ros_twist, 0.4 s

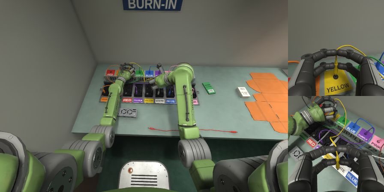R 582 -51 175, 50 41 -76, 63 -77 0, 0, tips 18 -6 130, 18 7 131, -18 14 129, -18 -6 129. L 798 128 119, 97 -25 -2, -25 -97 0, 0, tips 19 7 130, 18 -5 130, -18 -9 129, -18 10 129. Base. Camera 105 2 714, 57 1 -82, 2 -100 0

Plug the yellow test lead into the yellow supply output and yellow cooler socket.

right_twist: {linear: {x: 0.000, y: 0.000, z: 0.000}, angular: {x: 0.00, y: 0.00, z: 0.00}}
right_gripper: {position: 0.000}
right_thumb: {thumb_x: 0.000, thumb_y: 0.000, thumb_z: 0.000}
right_index: {index_x: 0.000, index_y: 0.000, index_z: 0.000}
right_middle: {middle_x: 0.000, middle_y: 0.000, middle_z: 0.000}
right_ring: {ring_x: 0.000, ring_y: 0.000, ring_z: 0.000}
left_twist: {linear: {x: 0.002, y: -0.002, z: -0.030}, angular: {x: 0.00, y: 0.00, z: 0.00}}
left_gripper: {position: 0.000}
left_thumb: {thumb_x: 0.000, thumb_y: 0.000, thumb_z: 0.000}
left_index: {index_x: 0.000, index_y: 0.000, index_z: 0.000}
left_middle: {middle_x: 0.000, middle_y: 0.000, middle_z: 0.000}
left_ring: {ring_x: 0.000, ring_y: 0.000, ring_z: 0.000}
cmd_vel: {linear: {x: 0.000, y: 0.000}, angular: {z: 0.000}}
